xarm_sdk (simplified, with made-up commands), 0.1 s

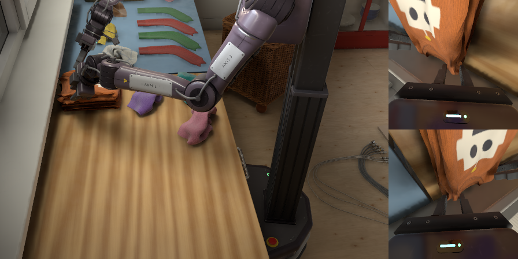R 712 -92 847, 39 53 -75, -20 85 50, 31. L 675 74 845, 58 -30 -75, -20 84 -50, 31. Base. Camera 177 1239 1717, 5 -76 -65, -100 -9 3
right.set_servo_cartesian([712.3, -92.1, 846.7, 146.7, 25.7, 177.1])
right.set_gripper_position(240)
left.set_servo_cartesian([674.7, 74.2, 845.1, -146.6, 25.6, -150.8])
left.set_gripper_position(239)
base.move(0.0, 0.0, 0.0)

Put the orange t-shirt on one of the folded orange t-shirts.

right.set_servo_cartesian([705.1, -99.1, 856.8, 147.5, 25.1, 178.0])
left.set_servo_cartesian([666.2, 77.7, 855.5, -147.5, 24.7, -151.7])
base.move(-0.1, -0.1, 0.0)
